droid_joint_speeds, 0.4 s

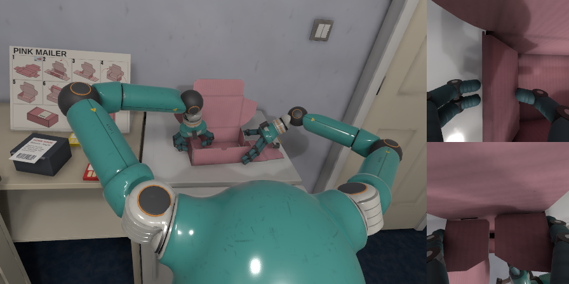R joints 96 76 -58 101 -51 53 37, 541 -86 24, 3 80 -60, -100 3 0, 126, tips 0 -85 140, 12 76 146, -12 81 142. L joints 138 68 -93 117 -90 68 -6, 532 91 34, 35 -14 -93, 3 -99 16, 46, tips 0 32 132, 12 -31 130, -12 -31 131. Torso joints 320. Base. Camera -311 214 627, 81 -18 -55, -15 -98 11

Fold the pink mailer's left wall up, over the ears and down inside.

[0.00, 0.00, 0.00, 0.00, 0.00, 0.00, 0.00, 0.00, 0.000, 0.000, 0.000, 0.000, 0.000, 0.000, 0.000, 0.000, 0.000, 0.08, -0.24, -0.07, -0.12, -0.01, 0.31, 0.14, 0.64, 0.000, 0.000, 0.000, 0.000, 0.000, 0.000, 0.000, 0.000, 0.000, 0.000, 0.000, 0.000, 0.000]
